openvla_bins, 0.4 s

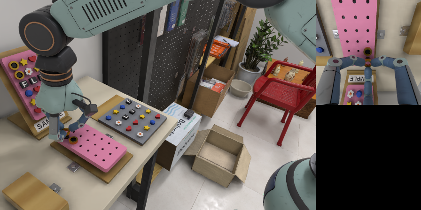R -227 66 539, -14 79 59, -85 20 -48, 15, tips 0 -17 133, 13 7 133, -13 7 133. Base. Camera 464, 15 -79 -60

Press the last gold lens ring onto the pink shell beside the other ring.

127 135 133 128 128 128 0 128 128 128 128 128 128 128 128 128 128 128 128
